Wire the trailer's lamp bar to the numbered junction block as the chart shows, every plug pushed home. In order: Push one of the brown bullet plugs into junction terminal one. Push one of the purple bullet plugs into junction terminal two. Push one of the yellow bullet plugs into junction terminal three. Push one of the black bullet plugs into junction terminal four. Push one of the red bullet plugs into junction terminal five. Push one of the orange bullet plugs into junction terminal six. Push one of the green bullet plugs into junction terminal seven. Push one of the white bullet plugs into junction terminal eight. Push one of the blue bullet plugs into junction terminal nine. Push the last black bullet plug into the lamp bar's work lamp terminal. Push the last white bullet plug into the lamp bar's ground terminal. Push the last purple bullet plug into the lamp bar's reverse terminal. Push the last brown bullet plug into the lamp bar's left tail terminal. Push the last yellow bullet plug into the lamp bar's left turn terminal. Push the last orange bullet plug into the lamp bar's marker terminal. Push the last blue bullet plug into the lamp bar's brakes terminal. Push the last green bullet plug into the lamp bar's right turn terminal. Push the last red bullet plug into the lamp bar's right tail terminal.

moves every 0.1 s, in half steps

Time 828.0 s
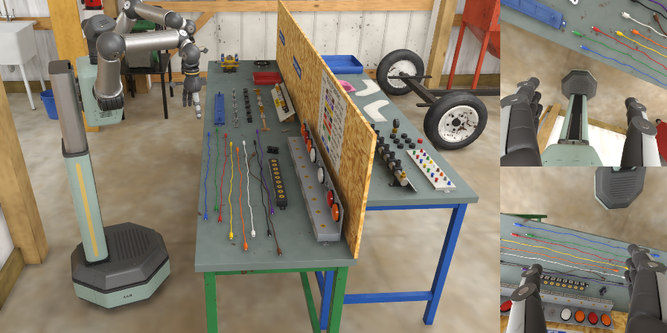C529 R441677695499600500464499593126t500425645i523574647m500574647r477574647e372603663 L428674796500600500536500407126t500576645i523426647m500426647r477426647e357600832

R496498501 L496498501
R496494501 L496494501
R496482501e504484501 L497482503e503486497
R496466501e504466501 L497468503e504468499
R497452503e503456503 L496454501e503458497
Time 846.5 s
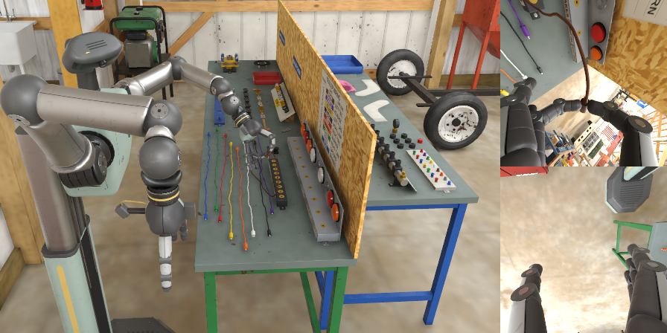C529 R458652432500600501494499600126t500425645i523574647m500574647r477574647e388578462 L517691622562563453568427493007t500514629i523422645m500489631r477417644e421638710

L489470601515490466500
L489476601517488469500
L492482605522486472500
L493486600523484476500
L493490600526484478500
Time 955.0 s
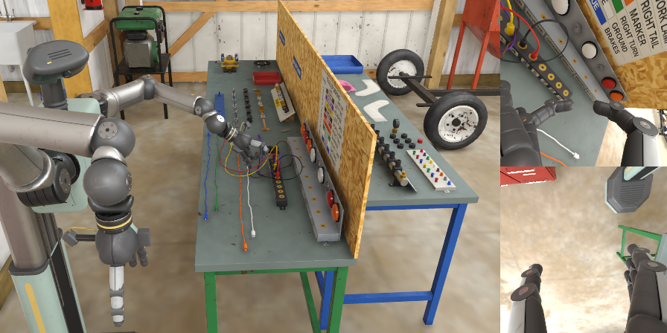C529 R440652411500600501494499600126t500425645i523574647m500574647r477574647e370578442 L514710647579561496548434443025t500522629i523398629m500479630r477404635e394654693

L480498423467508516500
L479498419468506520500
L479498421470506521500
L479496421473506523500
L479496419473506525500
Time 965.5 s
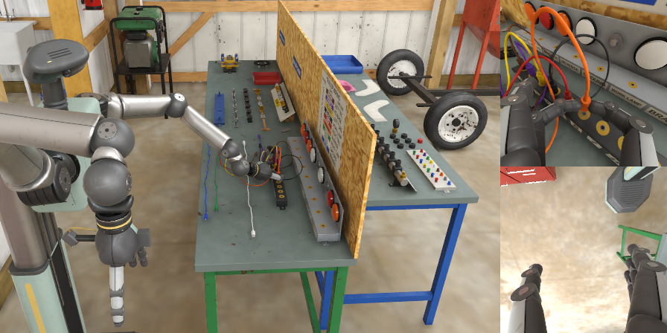C529 R440652411500600501494499600126t500425645i523574647m500574647r477574647e370578441 L531744670570545555562501421007t500515629i523423645m500490631r477412641e425663670

L498522499
L496516501
L498512500
L498508500t500487492m500520486
L498508500t500486492m500522485
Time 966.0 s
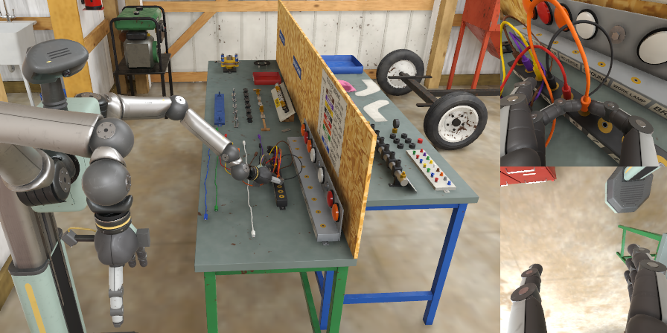C529 R440652411500600501494499600126t500425645i523574647m500574647r477574647e370578441 L531747670570545555562501421007t500515629i523422645m500490631r477412641e426665668

L498510500t500484490m500525482
L496510501t500482488m500528478
Lt500480486m500531474
Lt500478483m500533470
Lt500476481m500535466
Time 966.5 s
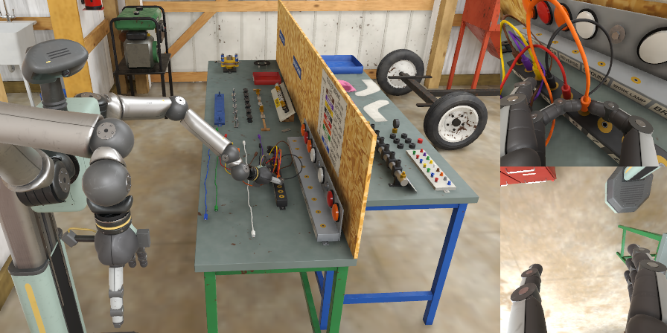C529 R440652411500600501494499600126t500425645i523574647m500574647r477574647e370578441 L531748670570545555562500421007t500515629i523422645m500490631r477412641e426666668

hold
L497510503
L496512501t500476481
L496512501
L496514501
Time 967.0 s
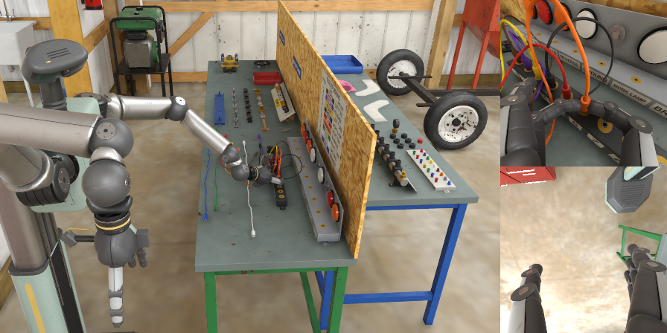C529 R440652410500600501494499600126t500425645i523574647m500574647r477574647e370578441 L531748670570545555562500421007t500515629i523422645m500490631r477412641e426666667

L496516501
L496518501
L494520501
L494522501
hold
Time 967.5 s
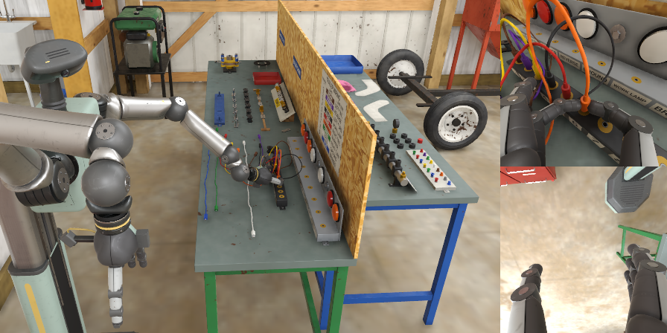C529 R440652410500600501494499600126t500425645i523574647m500574647r477574647e370578441 L531748670570544556562500422007t500515629i523422645m500490631r477412641e427666667

hold
hold
L496522501
L494524501
L496522501
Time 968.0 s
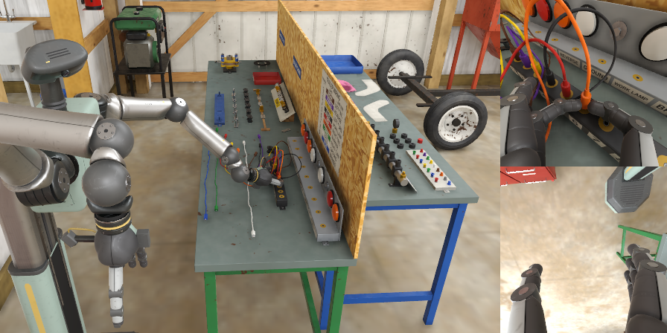C529 R440652411500600501494499600126t500425645i523574647m500574647r477574647e370578441 L531750670570545555562500421007t500515629i523422645m500490631r477412641e427667667

L496518501
hold
hold
hold
hold
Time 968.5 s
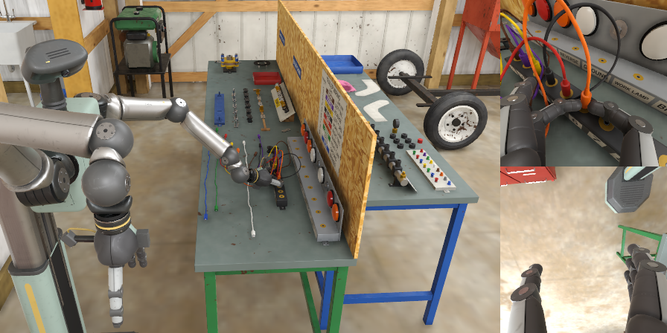C529 R440652410500600501494499600126t500425645i523574647m500574647r477574647e370578441 L531750670570545556562500421007t500515629i523422645m500490631r477412641e427667666

L496510501
L496506501t500481487i500494497m500528477r500496497
L496504501t500494496i500486492m500510492r500492494
L496500501t500504500i500478486m500494499r500487489
Lt500505500i500482488m500492499r500486489
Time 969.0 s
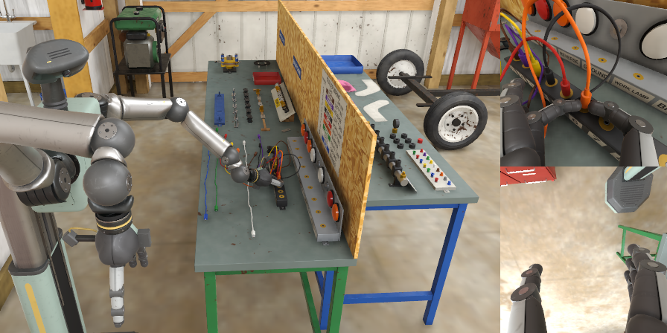C529 R440652411500600501494499600126t500425645i523574647m500574647r477574647e370578441 L531750670570545555562501421009t500516629i523406636m500489630r477406636e427667667

L499498502t500505500i500487491m500491500r500487489
L499488502m500495501r500492493
L499478502498500500500r500497497
L499476502t500500499
L499476502498500500500t500499500
